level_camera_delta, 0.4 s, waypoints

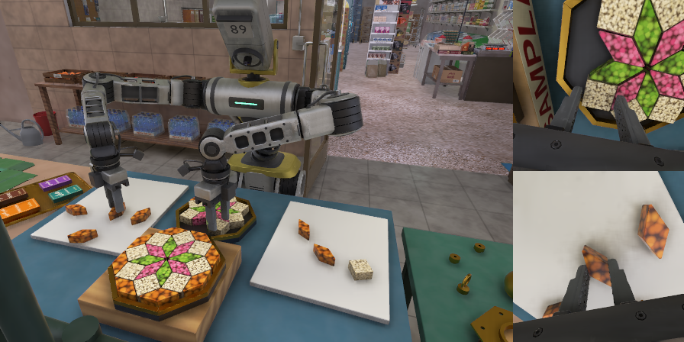R -389 474 739, 0 100 0, 76 0 -65, 26. L -95 469 661, 0 100 0, 51 0 86, 43. Base. Camera 518, 0 44 90, 100 0 0

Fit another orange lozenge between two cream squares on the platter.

R510471500500498500497 L522477500499499500500 B500500500
